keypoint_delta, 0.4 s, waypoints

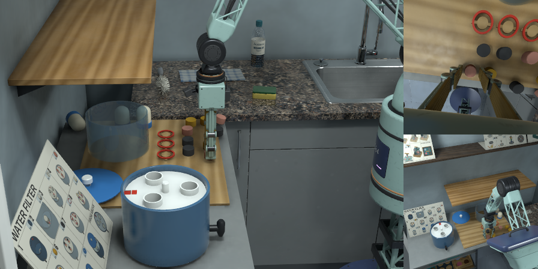R 31 910 1734, 0 100 0, -5 0 100, 55. Camera 946, 0 45 90, 100 0 0

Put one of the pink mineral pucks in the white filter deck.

R500500500498499532502500468
